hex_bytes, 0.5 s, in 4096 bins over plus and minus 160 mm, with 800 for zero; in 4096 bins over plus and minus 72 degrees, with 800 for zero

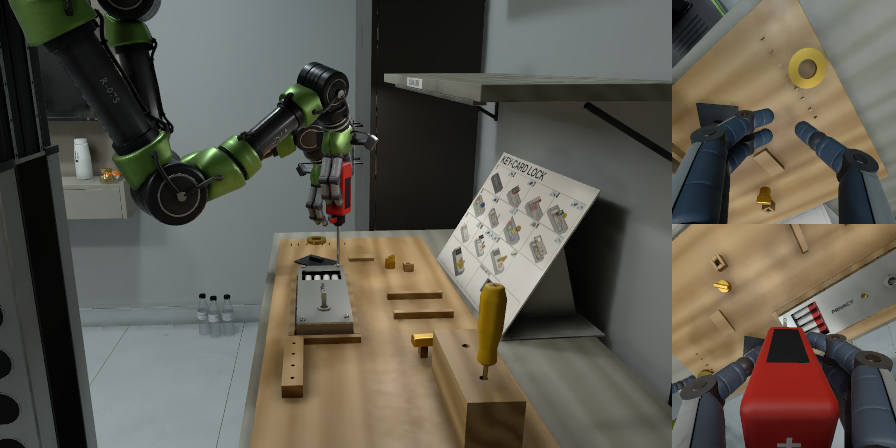R 6 262 1148, 2 100 -1, -37 0 -93, 35, tips 0 -24 144, 12 29 146, -12 27 146. L -26 369 1375, 0 100 1, 61 0 79, 21, tips 0 20 145, 12 -19 146, -12 -19 146. Base. Camera 465, 0 27 96, 100 0 0

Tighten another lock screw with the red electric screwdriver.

7F5805837800800800D6B8008008008008008008008008008047FE7FE800800800D49800800800800800800800800800800800800
